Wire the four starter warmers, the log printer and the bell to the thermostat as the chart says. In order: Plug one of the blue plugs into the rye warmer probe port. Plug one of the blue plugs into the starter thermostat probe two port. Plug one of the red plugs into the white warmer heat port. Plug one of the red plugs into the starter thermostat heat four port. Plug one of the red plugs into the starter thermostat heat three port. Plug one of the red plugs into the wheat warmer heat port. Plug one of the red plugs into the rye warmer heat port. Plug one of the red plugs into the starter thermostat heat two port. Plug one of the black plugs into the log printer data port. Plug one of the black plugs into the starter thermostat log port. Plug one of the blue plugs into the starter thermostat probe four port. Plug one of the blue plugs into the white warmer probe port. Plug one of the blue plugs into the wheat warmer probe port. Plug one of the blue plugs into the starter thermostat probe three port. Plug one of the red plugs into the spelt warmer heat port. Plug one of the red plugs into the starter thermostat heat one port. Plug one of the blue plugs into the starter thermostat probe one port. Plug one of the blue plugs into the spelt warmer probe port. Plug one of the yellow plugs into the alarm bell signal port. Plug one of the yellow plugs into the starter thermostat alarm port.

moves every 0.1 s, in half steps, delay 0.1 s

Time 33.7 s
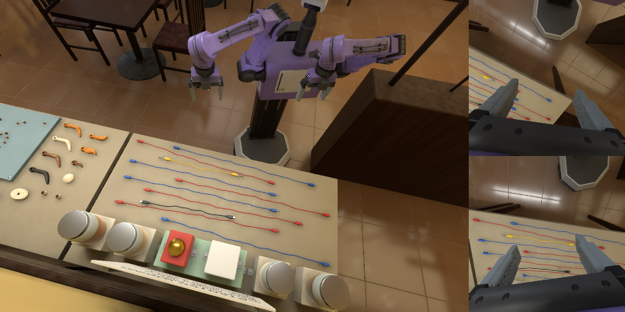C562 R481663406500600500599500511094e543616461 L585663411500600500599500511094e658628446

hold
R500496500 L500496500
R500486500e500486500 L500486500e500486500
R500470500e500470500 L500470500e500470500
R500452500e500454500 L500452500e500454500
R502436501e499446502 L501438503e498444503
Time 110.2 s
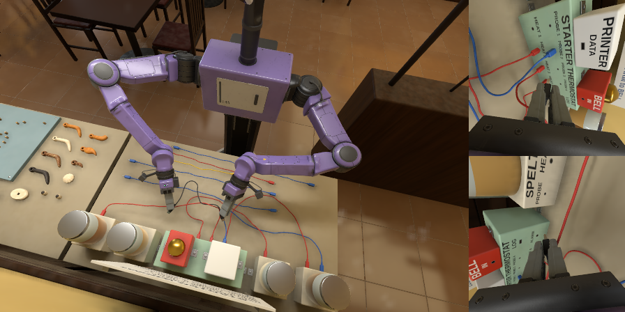C562 R448723309512566426476574563012e395638401 L500711302460562432451423459012e605662343

R536500456475490491500e485610512 L513488473484512521500e528502519
R533502464477488492500e485638531 L513490477485512519500e535516523
R530502469478490490500e491658547 L512490474486512517500
R515502474479490491500e499660559 L510490478486512517500e531532525
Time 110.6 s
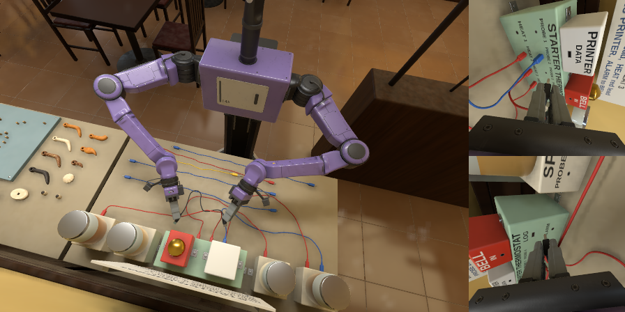C562 R455722301520554418477584549012e393654401 L502708297448550430458414470012e612663346

R511500476478490493500e513652561 L505492477486512517500e529558533
R499502480478492493500e524640561 L506494480487512516500e527592546
R498502484478494493500e530618556 L507494478487512516500e521630566
R496504488479494491500e531596547 L514496475487510516500e512636577
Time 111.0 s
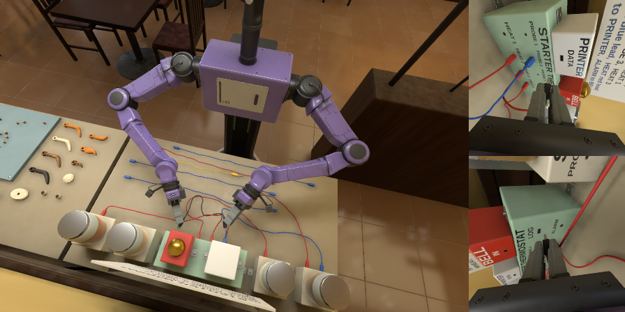C562 R458722296528543414478590538012e394678409 L503707294440540431464409479012e617670351

R500504488480492490500e531578537 L518498473486510517500e503620576
R504504491480490490500e531564530 L519500472486508517500e499592564
R504504491477488485500e529556526 L514500471486514522500e495570554
R503504495472484481500 L511498469485518531500e494552542
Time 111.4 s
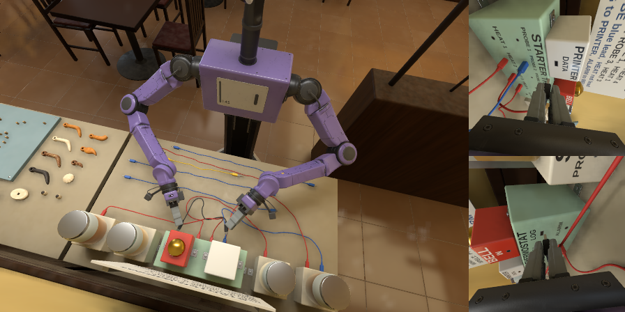C562 R458723294533532411482594527012e399691416 L505706290432530433471405487012e618689362

R499506497468478476500 L511500469484524535500e496532528
R498506499467476474500 L510500471486526539500
R498504499470478476500 L510500478490524534500
R498502499480482480500 L508500484494518527500
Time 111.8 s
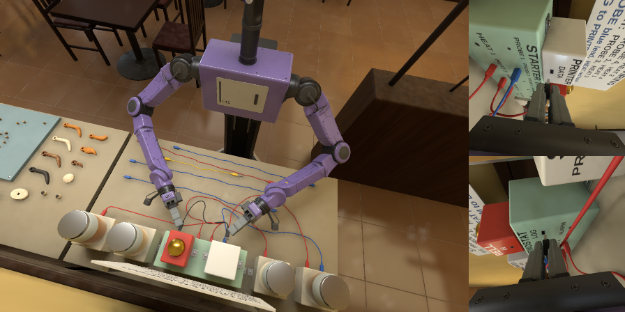C562 R458723294545513412491599510012e402697418 L506706285421512440487401497012e618696367

R498500499487488487500 L505498492498512518500
hold
hold
hold
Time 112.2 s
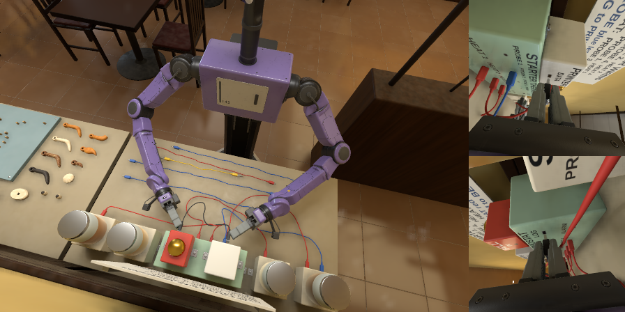C562 R457724294553500415500600500012e403697416 L507706283416500446500400500012e617695366

R502500501
hold
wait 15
L512490515
L522478531
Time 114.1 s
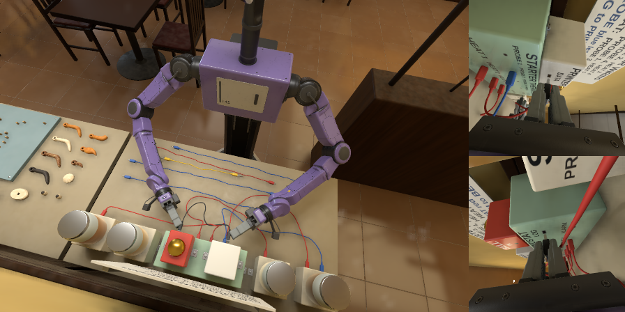C562 R457724294553500415500600500012e403697416 L507706283415500447500400500012e617695366

L542460553e556476534
L553442566
L560432566
L558430557
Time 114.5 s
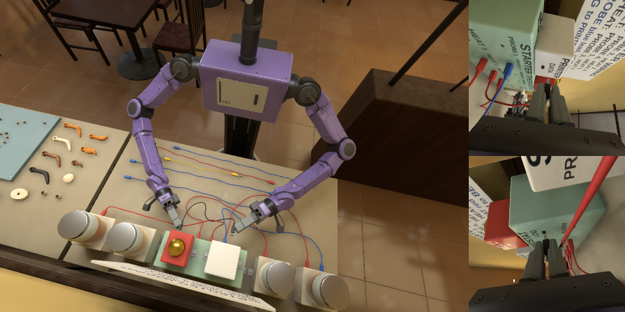C562 R457724294553500415500600500012e403697416 L512701289416500446500400500012e624692370

L548440543
L536456533
L516482520
L498506511
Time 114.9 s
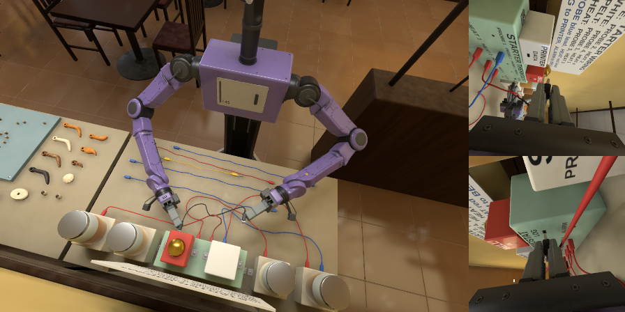C562 R457724294553500415500600500012e403697416 L520692297416501446499400500012e634686377

L477534499
L461554486
L446568458
L438570431e431526431
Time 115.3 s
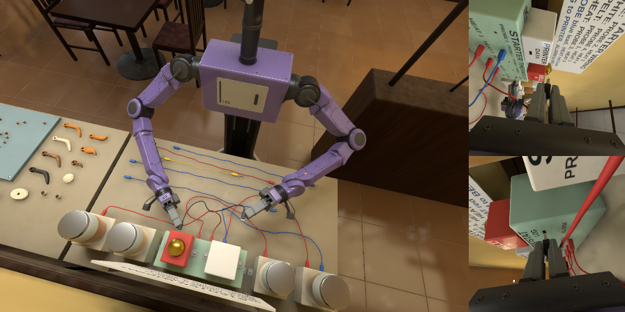C562 R457724294553500415500600500012e403697416 L518695298415500447500400500012e632689378

L440558416
L451544418
L471526443
hold
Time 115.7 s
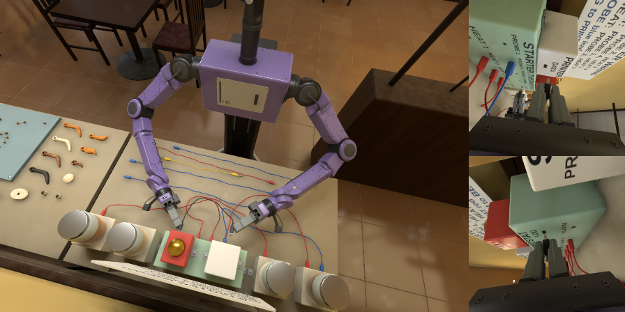C562 R457724294553500415500600500012e403697416 L509705286415499447501400500012e621692366

hold
hold
hold
hold
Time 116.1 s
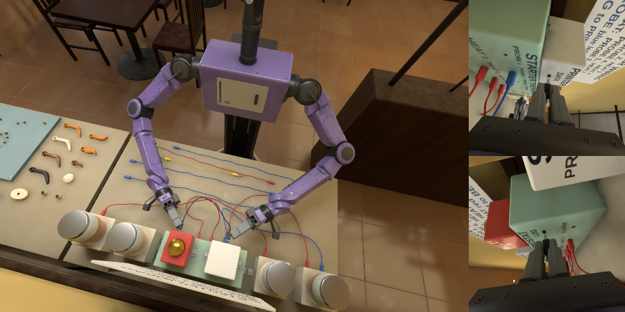C562 R458724294553500415500600500012e403697416 L507706283415500447500400500012e619691363

hold
hold
hold
hold
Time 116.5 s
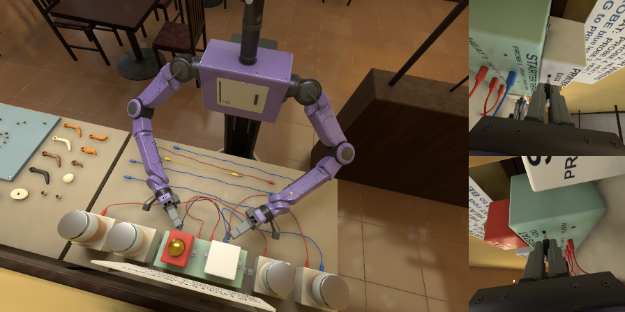C562 R457724294553500415500600500012e403697416 L507706283415500447500400500012e619691363

hold
hold
hold
hold
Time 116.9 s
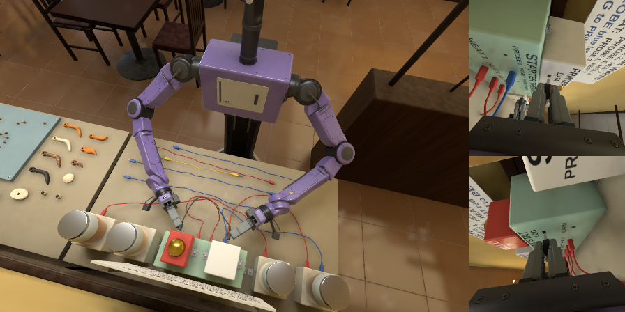C562 R457724294553500415500600500012e403697416 L507706283415500447500400500012e619691363

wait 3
R501498496 L496498495
R501496491e498492489 L495496490
R500496488e498490484 L494496487
R500498486e498488482 L495498485
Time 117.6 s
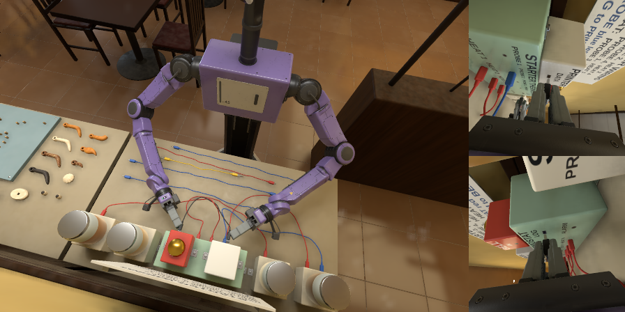C562 R458724293553500415500600500012e403697415 L507706282415500447500400500012e618691363

R497498483e500490481 L497500483
R496498481e501490479 L496500481
Re501492484
hold
